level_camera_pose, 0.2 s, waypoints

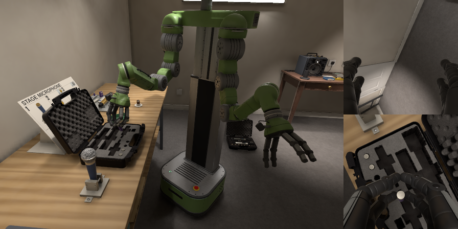R -255 448 808, -21 93 -32, -86 -2 51, 0, tips 18 -7 146, 18 6 146, -18 13 147, -18 -13 147. L 401 417 517, 13 70 -71, -30 70 64, 126, tips 18 74 147, 18 -74 147, -18 -74 147, -18 74 147. Base. Camera 590, 1 44 90, 100 -3 0
R436612452479593468414498551000t500500500i500500500m500500500r500500500 L600604379513570429470570564126t500500500i500500500m500500500r500500500 B500500500

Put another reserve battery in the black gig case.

R443614440483591461408499539000t500502499i500497499m500493498r500507498
